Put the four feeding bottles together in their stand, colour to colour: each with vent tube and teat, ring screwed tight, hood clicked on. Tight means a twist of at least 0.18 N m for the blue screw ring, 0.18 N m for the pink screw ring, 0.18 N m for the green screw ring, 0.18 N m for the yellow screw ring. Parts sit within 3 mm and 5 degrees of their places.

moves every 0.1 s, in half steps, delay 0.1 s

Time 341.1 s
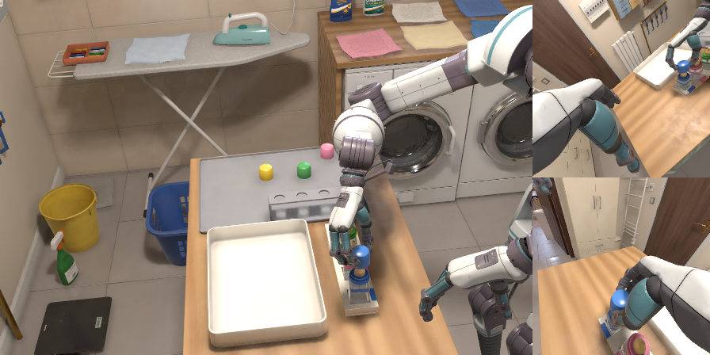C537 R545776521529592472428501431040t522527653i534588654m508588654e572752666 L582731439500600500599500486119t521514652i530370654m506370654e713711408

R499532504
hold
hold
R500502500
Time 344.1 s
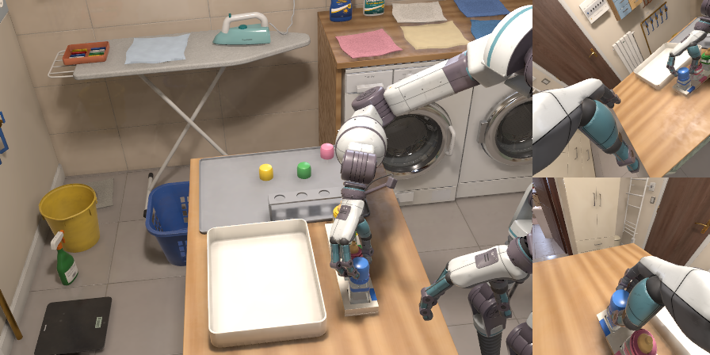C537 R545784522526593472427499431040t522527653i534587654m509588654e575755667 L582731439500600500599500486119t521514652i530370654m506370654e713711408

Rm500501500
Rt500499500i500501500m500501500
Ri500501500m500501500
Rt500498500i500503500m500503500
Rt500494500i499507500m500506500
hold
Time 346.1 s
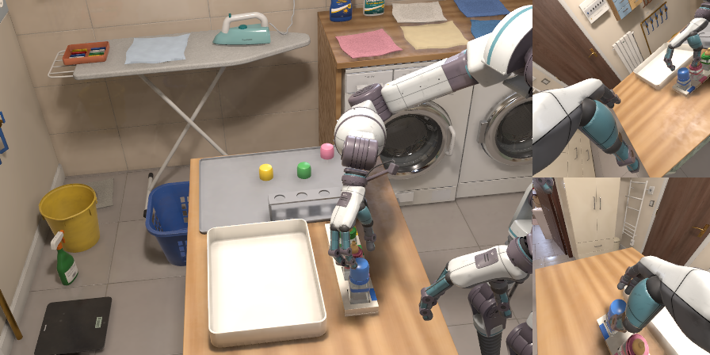C537 R545773522525593472427499431060t522518653i534598655m509598655e572751666 L582731439500600500599500486119t521514652i530370654m506370654e713711408

Re526548478
Re535564471
Re537566465
Re539564459
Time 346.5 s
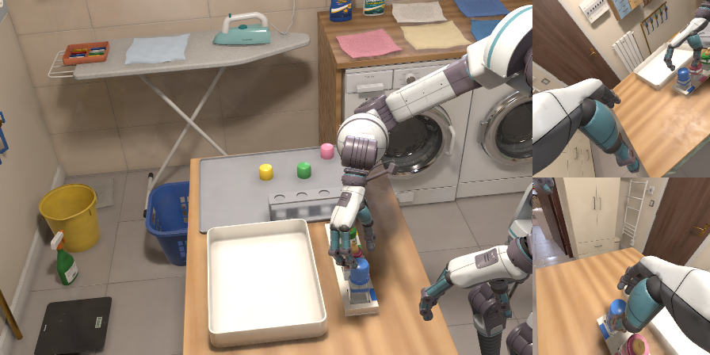C537 R545773522526592472427499431060t522518653i534598655m509598655e577759662 L582731439500600500599500486119t521514652i530370654m506370654e713711408

Re541562456
Re544560453
Re543558448
Re545556444
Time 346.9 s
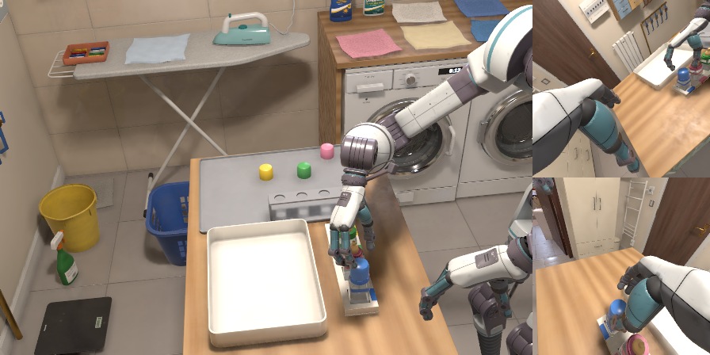C537 R545772522526592471427499431060t522518653i534598655m509598655e588776651 L582730439500600500599500486119t521514652i530370654m506370654e713711408

Re546554441
Re548550437
Re547546432
Re539534444
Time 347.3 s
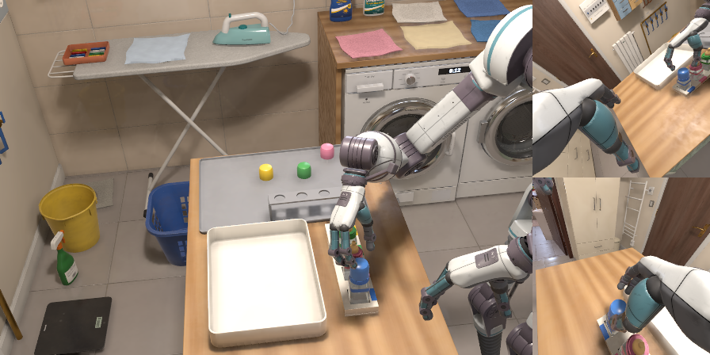C537 R545772522526592471427499431060t522518653i534598655m509598655e598786638 L582730439500600500599500486119t521514652i530370654m506370654e713711408

R501502498
R500500500
hold
hold
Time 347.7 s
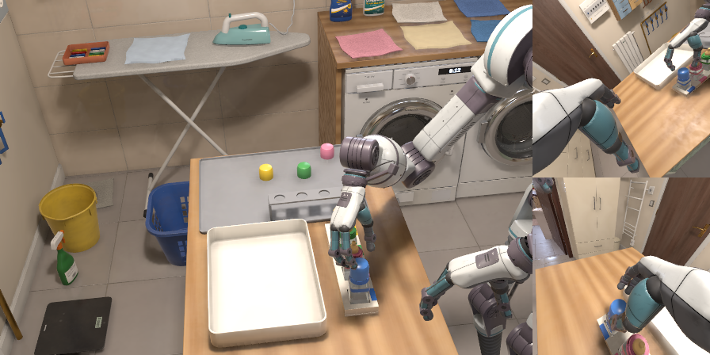C537 R545773522525593472427499431060t522518653i534598655m509598655e600788634 L582731439500600500599500486119t521514652i530370654m506370654e713711408

hold
R500490528502502501500
R500482560503504503500
R498480589503506503500
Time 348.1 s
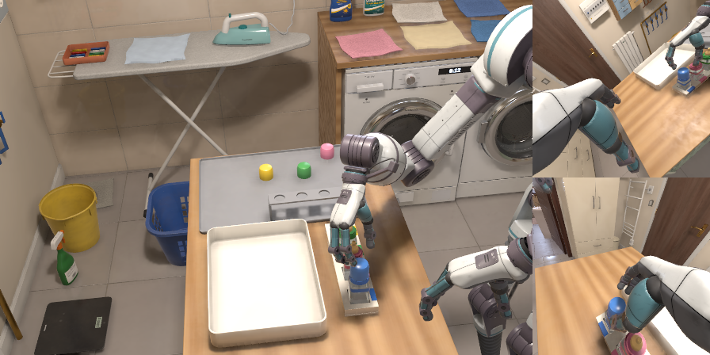C537 R545771528524593473426499432060t522518653i534598655m509598655e600788639 L582731439500600500599500486119t521514652i530370654m506370654e713711408

R499486603505506504500
R496492610505506504500e521496579
R497498608506504502500e527496581
R498504606507506503500e530492584
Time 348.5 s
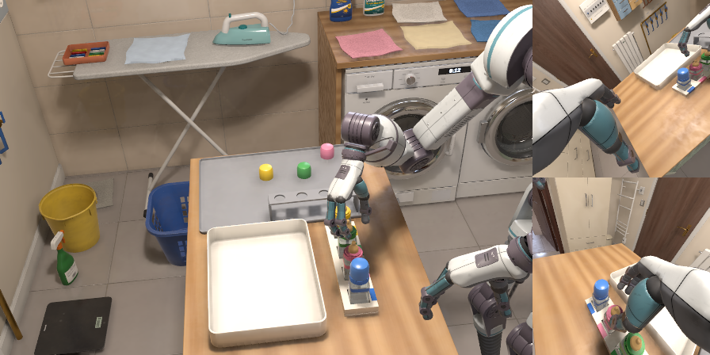C537 R544769548520594474424498435060t522518653i534598655m509598655e603787651 L582731439500600500599500486119t521514652i530370654m506370654e713711408

R497502608507506503500e532486585
R498504611507506503500e536484585
R498504611507506503500e538482585
R497504608507506503500e541480582
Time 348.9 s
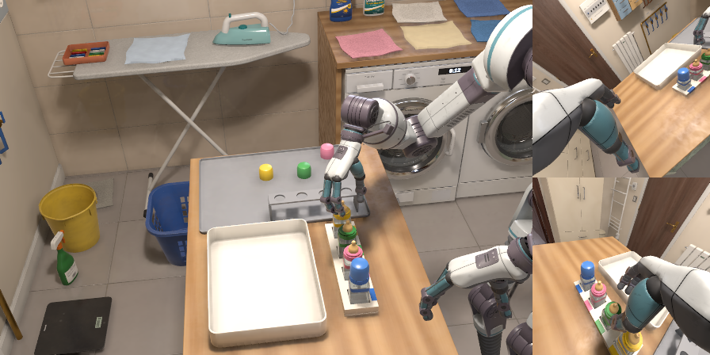C537 R544770574516596478420499440060t522518653i534598655m509598655e613784674 L582731439499600500599501486119t521514652i530370654m506370654e713711408

R497504608507506503500e545480579
R497508608507506503500e550480575
R499516609507506503500e558480572
R498518606507506503500e563480565
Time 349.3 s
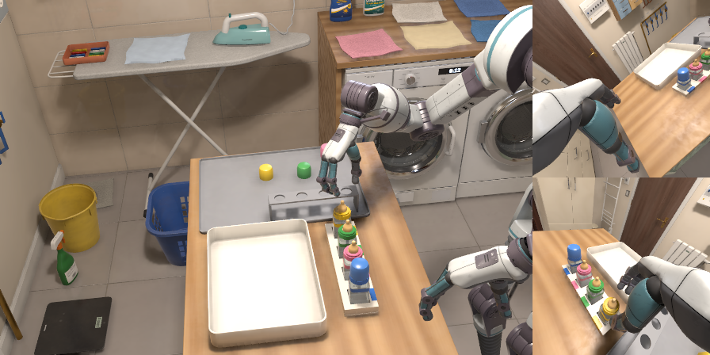C537 R543771597512597481418499443060t522518653i534598655m509598655e625780690 L582731439499600500599501486119t521514652i530370654m506370654e713711408

R497524608507506503500e566482557
R498528606507506503500e569486550
R498528606507506503500e568486545
R498526606507506503500e565486538
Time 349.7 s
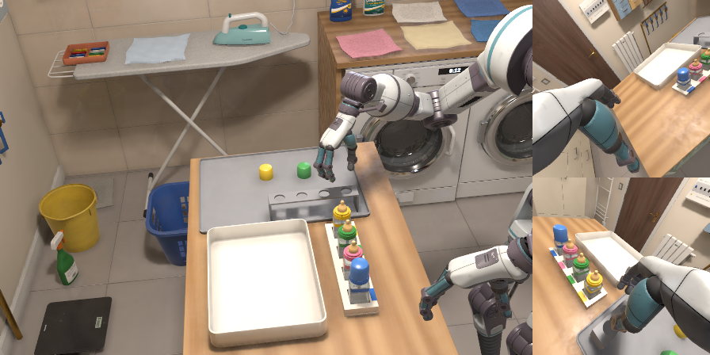C537 R543776620509598485415500447060t522518653i534598655m509598655e639777701 L582731439499600500599501486119t521514652i530370654m506370654e713711408

R498528606507506503500e563488531
R498530606507508503500e561490525
R499526604507508503500e558490522
R499528604507506503500e553490518
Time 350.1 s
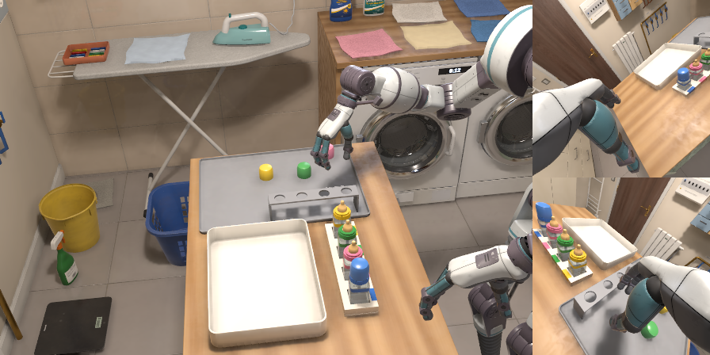C537 R542782642506599489413500451060t522518653i534598655m509598655e653775706 L582731439500600500599500486119t521514652i530370654m506370654e713711408

R498526606507506503500e550490515
R498528606507506503500e546492513
R498528606507506503500e541492511
R498528606509506504500
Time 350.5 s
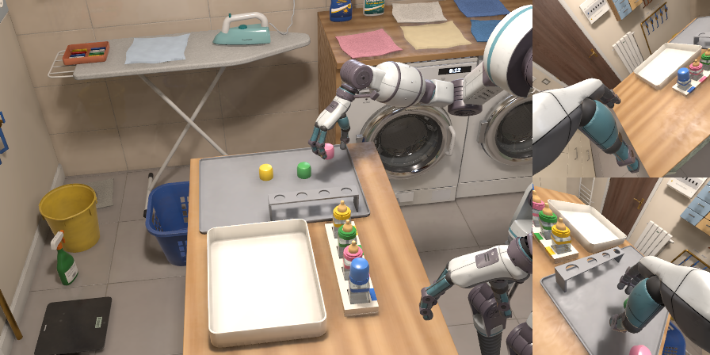C537 R542788665504600493411500455060t522518653i534598655m509598655e663774709 L582731439500600500599500486119t521514652i530370654m506370654e713711408

R498526606509508504500
R500528605508508501500
R498528600507506503500
R499532577507504503500
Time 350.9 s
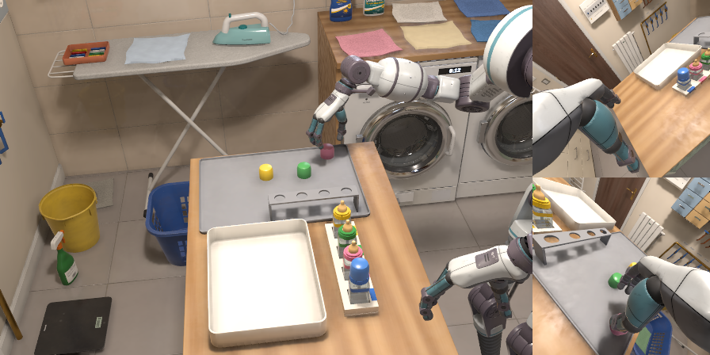C537 R541793685502600497409501459060t522518653i534598655m509598655e668772710 L582731439499600500599500486119t521514652i530370654m506370654e713711408

R499536547
R500526522
hold
hold
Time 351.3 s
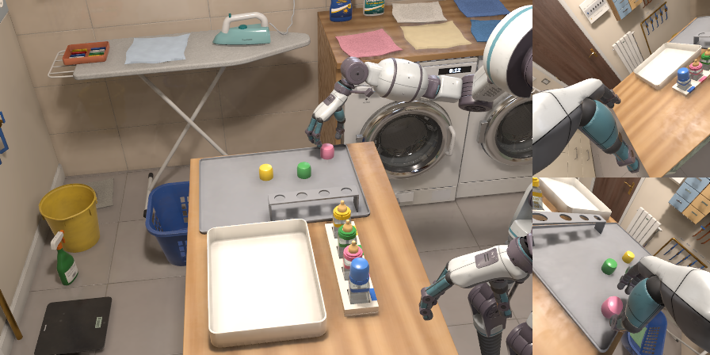C537 R541799694501600500408501460060t522518653i534598655m509598655e672772710 L582731439500600500599500486119t521514652i530370654m506370654e713711408

hold
R499514497
R495528496502502501500
R495536496
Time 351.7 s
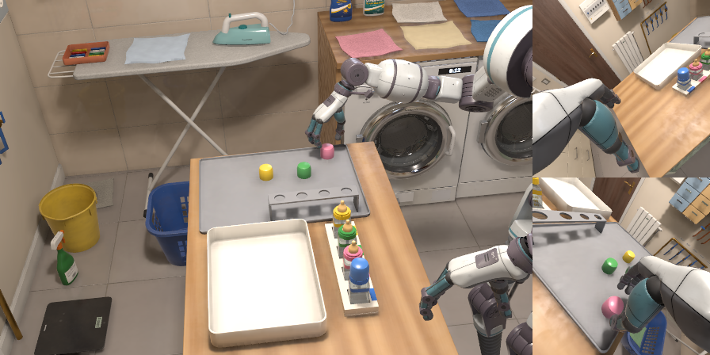C537 R541801694501600500408501460060t522518653i534598655m509598655e672772710 L582731439500600500599500486119t521514652i530370654m506370654e713711408

R496534499
R500532500
R502528501
R500520500
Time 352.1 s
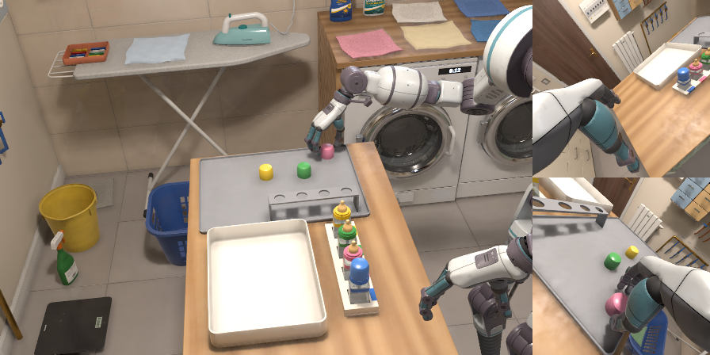C537 R540808693501600501408501461060t522518653i534598655m509598655e673774708 L582731439500600500599500486119t521514652i530370654m506370654e713711408

R500510500
hold
hold
R500500500t500502500i500498500m500498500
Rt500506500i500495500m500494500
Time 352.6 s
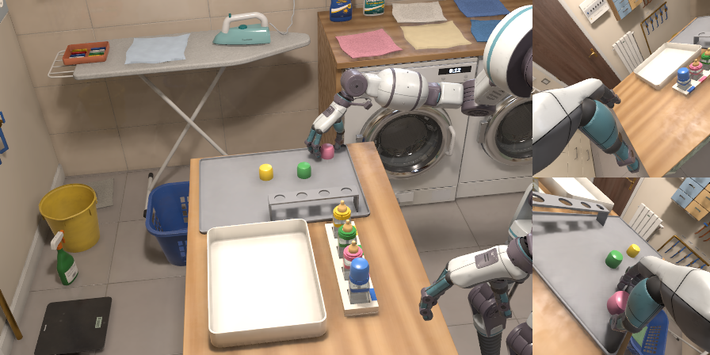C537 R540810693501600501408501461059t522518653i534598655m509598655e673775707 L582731439500600500599500486119t521514652i530370654m506370654e713711408

Rt500509500i500491500m500491500
Rt500511500i500490500m500489500
Rt500510500i500489500m500494500
Rt500498500i500499500m500499499
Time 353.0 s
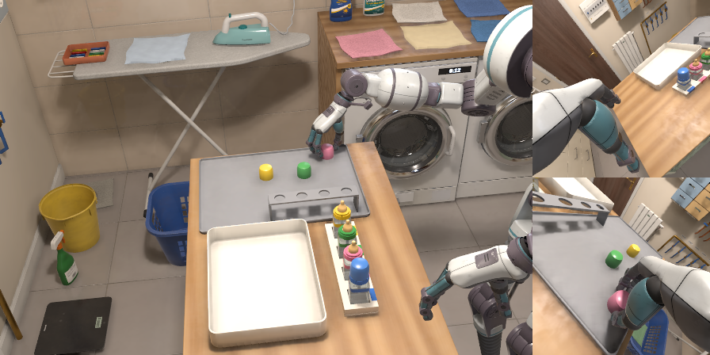C537 R540810693501600501408501461042t522526654i534588655m509589655e673775707 L582731439500600500599500486119t521514652i530370654m506370654e713711408

Rt500509498i499497499m500495498
Rt502521495i499492498m500489496
R500498500t503530492i498487497m500486495
R500482500
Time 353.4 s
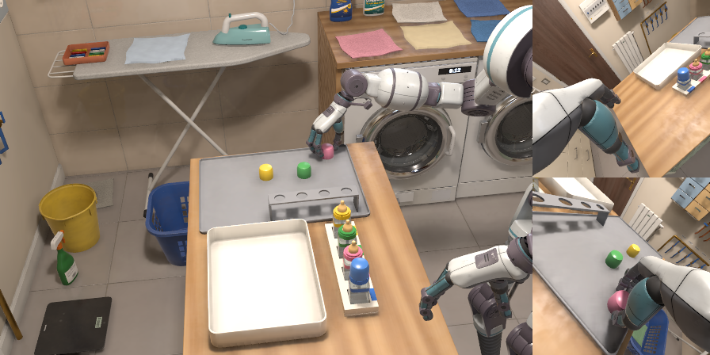C537 R540810693501600501408501461041t522527653i534588655m509589654e673775707 L582731439500600500599500486119t521514652i530370654m506370654e713711408

R500464500t502529492i498485496m499484495e493494506
R500458500e493492508
R500462500e493492508
R500478500i499486497
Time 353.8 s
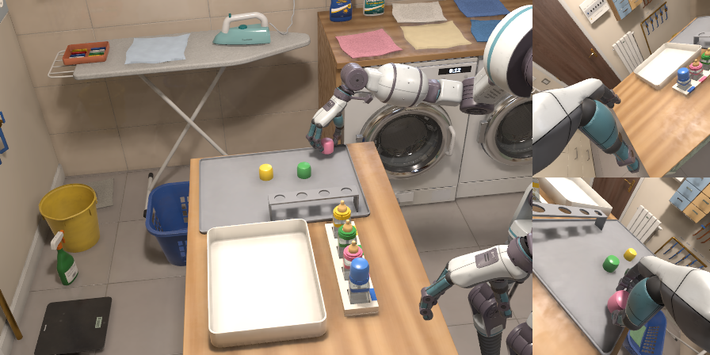C537 R540802694501600501408501461040t522528653i533587654m508588654e672773709 L582731439500600500599500486119t521514652i530370654m506370654e713711408

hold
hold
hold
R501486475500498500500
R502474445500496500500
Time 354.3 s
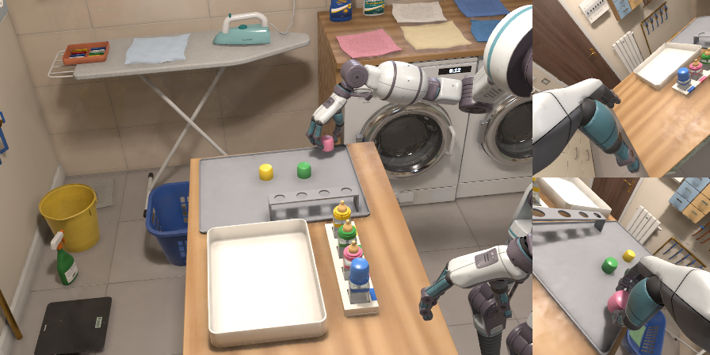C537 R540801693501600501408501461040t522528653i534587654m508588654e671773709 L582731439500600500599500486119t521514652i530370654m506370654e713711408

R504466418500494500500
R503464403500494500500
R502464394498494499500
R502464394498492499500
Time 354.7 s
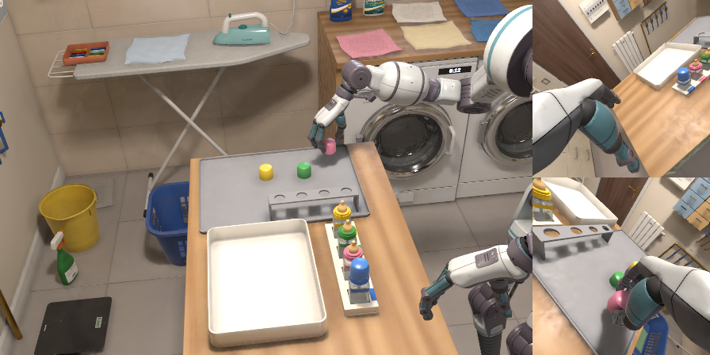C537 R541794675500600501410501457040t522528653i534587654m508588654e667773709 L582731439500600500599500486119t521514652i530370654m506370654e713711408

R504466394498492499500e458506492
R504464394498492499500e450508490
R502464394498492499500e444506489
R502464394498492499500e440502490
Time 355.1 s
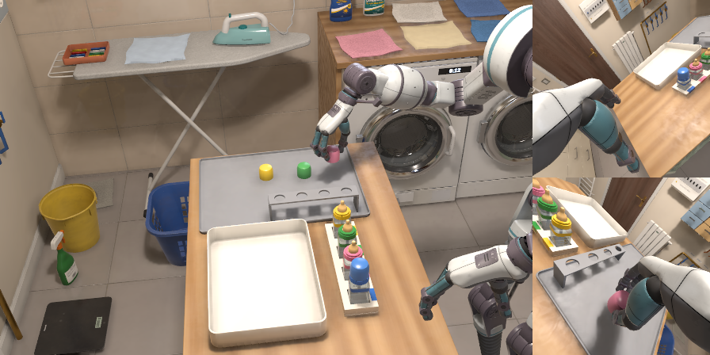C537 R542786653501600501412501452040t522528653i534587654m508588654e657775707 L582731439500600500599500486119t521514652i530370654m506370654e713711408

R502464394498494499500e435502486
R504466394498494499500e430502482
R504466394498492499500e423504477
R502464394498492499500e419504471
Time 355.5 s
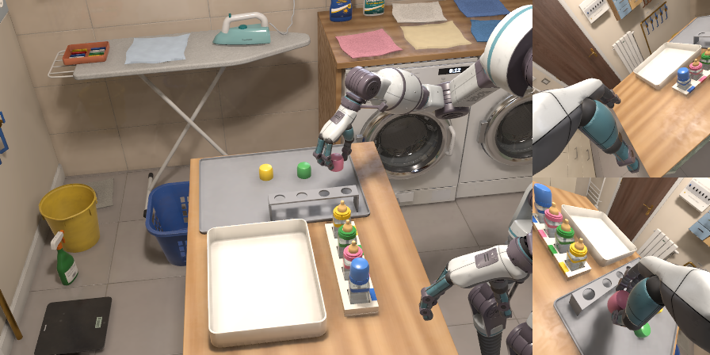C537 R542779630502600501415502448040t522528653i534587654m508588654e642775704 L582731439500600500599500486119t521514652i530370654m506370654e713711408

R502464394498492499500e414504463
R502464394500492500500e413504454
R503468392500492500500e415508444
R501466391497492501500e416510434
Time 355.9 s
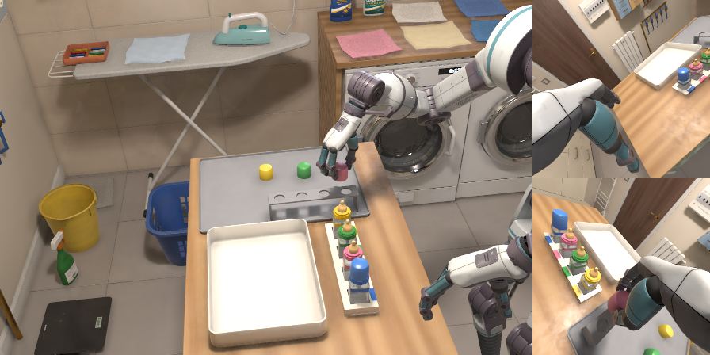C537 R543773611502600501417502444040t522528653i534587654m508588654e628775698 L582731439500600500599500486119t521514652i530370654m506370654e713711408

R504474390498492499500e421512427
R504482390498492499500e428516419
R502486389497492501500
R504496388498492499500
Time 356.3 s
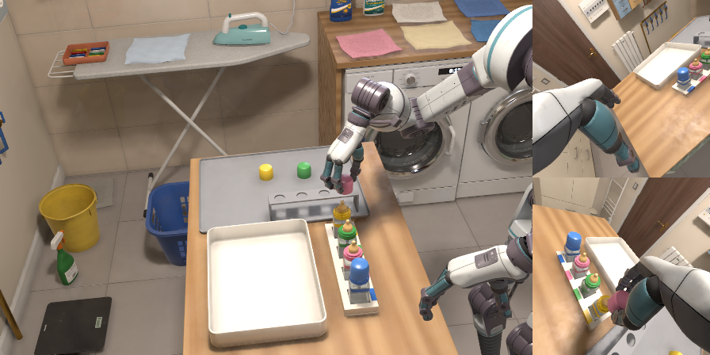C537 R543767587502600501420502439039t522528653i534587654m508588654e610777682 L582730439500600500599500486119t521514652i530370654m506370654e713711408

R504498388498492499500
R502500387497492501500
R502502387497492501500
R503510392497494501500
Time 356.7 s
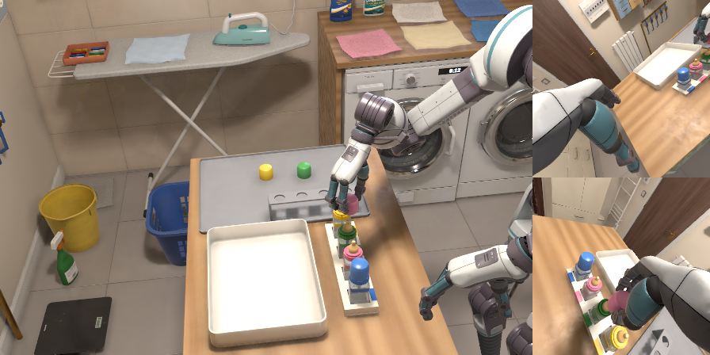C537 R544767561502600501425502434039t522528653i534587654m508588654e597781658 L582731439500600500599500486119t521514652i530370654m506370654e713711408

R503532409497494501500
R502552432
R501560464498498499500
R500552489
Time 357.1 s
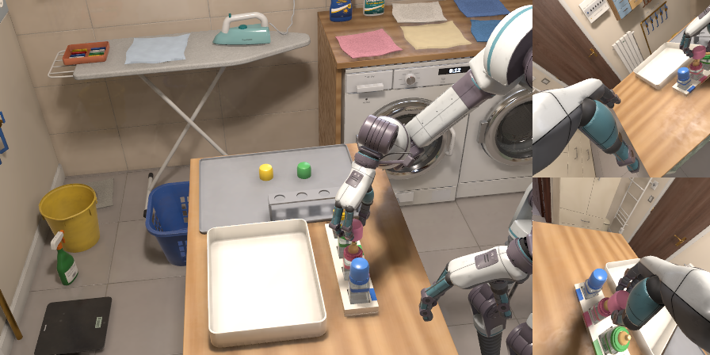C537 R545774543502600501427502432039t522528653i534587654m508588654e597784648 L582731439500600500599500486119t521514652i530370654m506370654e713711408

R499532502
hold
R499502502
hold
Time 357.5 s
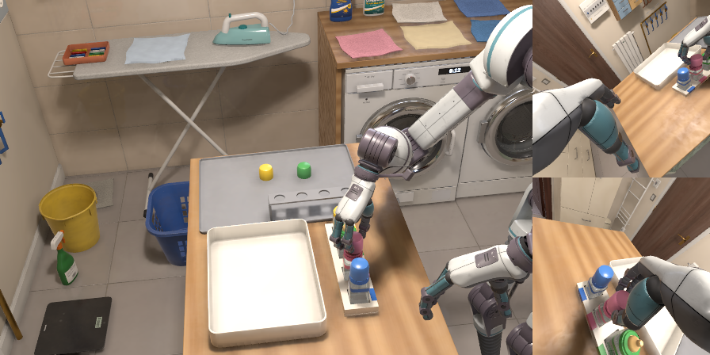C537 R544779543502600500427501432039t522528653i534587654m508588654e599785650 L582730439500600500599500486119t521514652i530370654m506370654e713711408

hold
hold
R499510502499500502500
R499518502500500504500
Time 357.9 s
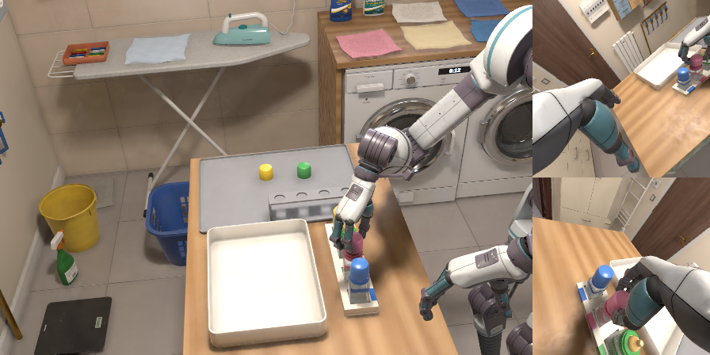C537 R544780543502600500427501432039t522528653i534587654m508588654e599785650 L582731439500600500599500486119t521514652i530370654m506370654e713711408

R500524500
R500520500
R500514500
hold
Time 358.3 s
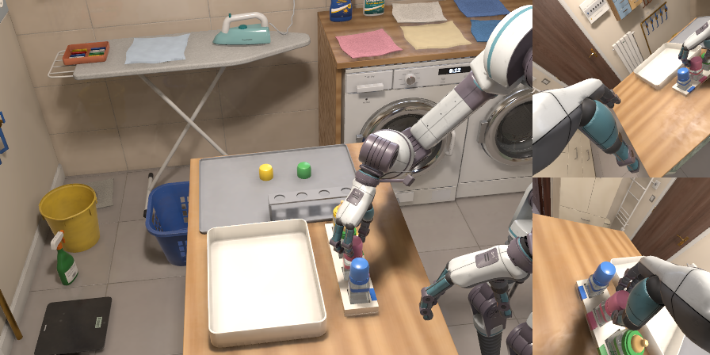C537 R544783543500600500427500432039t522528653i534587654m508588654e601786652 L582730439500600500599500486119t521514652i530370654m506370654e713711408

hold
hold
R500500500
R500492500499500502500i498486496m500485496
R500490500
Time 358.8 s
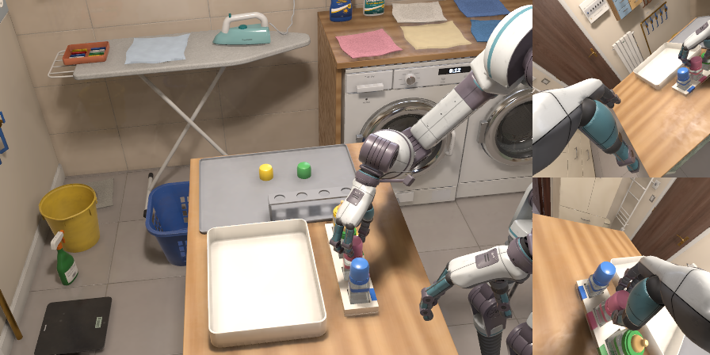C537 R544783543500600500427500432039t522528653i534587654m508588654e601786651 L582731439500600500599500486119t521514652i530370654m506370654e713711408

hold
hold
hold
R500500500
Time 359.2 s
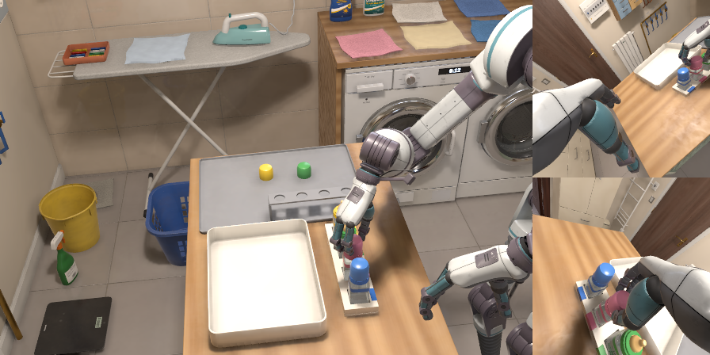C537 R544782543499600500427499432039t521528653i534587654m508588655e601786651 L582730439500600500599500486119t521514652i530370654m506370654e713711408

hold
Rt503532491i498484496m500483495
R500506500499500502500t503534490i497483496m500482494
R500510500501500503500t502527493i498487497m500486496
Rt501509498i499496499m500495498
Rt500499500i501500500m499500500
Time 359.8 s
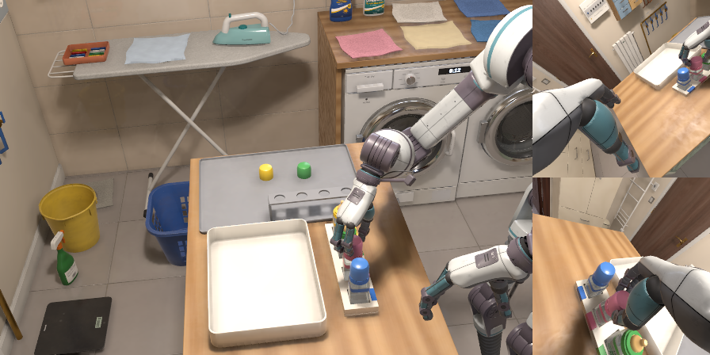C537 R544783543498600500427499432040t521528653i534587654m509588655e601786652 L582731439500600500599500486119t521514652i530370654m506370654e713711408

Ri500501500m500501500
R500502500i500501500m500501500
Rt500500499i500501500m500501500
Rt500498500i500503500m500503500
Rt500494500i500507500m500507500
